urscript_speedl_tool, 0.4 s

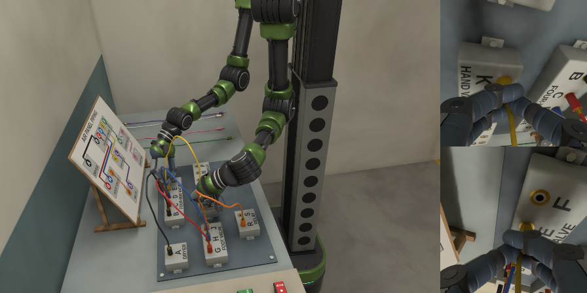R -243 746 948, 1 85 -52, 89 24 39, 0, tips 0 -1 141, 12 -2 143, -12 5 145. L -104 749 839, -35 85 38, -91 -23 -34, 0, tips 0 3 142, 12 1 142, -12 -9 145. Base. Camera 822, -3 54 84, 100 6 0

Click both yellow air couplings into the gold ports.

speedl(in_tool([0.001, -0.004, 0.000, 0.00, 0.00, 0.00]), a=5) # right
rq_move(255) # right
set_thumb([0.000, 0.000, 0.000]) # right
set_index([0.000, 0.000, 0.000]) # right
set_middle([0.000, 0.000, 0.000]) # right
speedl(in_tool([0.000, 0.002, 0.000, 0.00, 0.00, 0.00]), a=5) # left
rq_move(254) # left
set_thumb([0.000, 0.000, 0.000]) # left
set_index([0.000, 0.000, 0.000]) # left
set_middle([0.000, 0.000, 0.000]) # left
set_base([0.000, 0.000, 0.000])
